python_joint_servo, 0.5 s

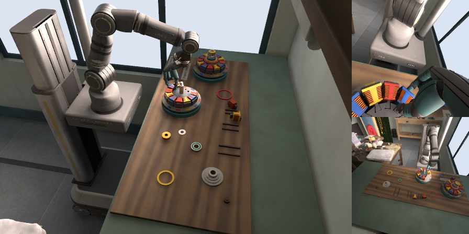R joints 12 10 20 102 4 92 -139, 363 28 86, 13 -27 -95, -84 48 -25, 17, tips 12 18 104, 12 58 105, 5 37 53. Torso joints 447. Base. Camera 545 -849 765, -13 71 -69, 98 18 0
arm.servo_j([0.213, 0.167, 0.343, 1.784, 0.072, 1.605, -2.425])
arm.gripper.move(0.017)
arm.move_thumb(0.012, 0.018, 0.104)
arm.move_index(0.012, 0.058, 0.105)
arm.move_middle(0.005, 0.037, 0.053)
torso.move(0.447)
base.move(0.000, 0.000, 0.000)

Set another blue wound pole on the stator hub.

arm.servo_j([0.208, 0.154, 0.348, 1.738, 0.081, 1.661, -2.407])
arm.gripper.move(0.021)
arm.move_thumb(0.013, 0.016, 0.104)
arm.move_index(0.012, 0.061, 0.105)
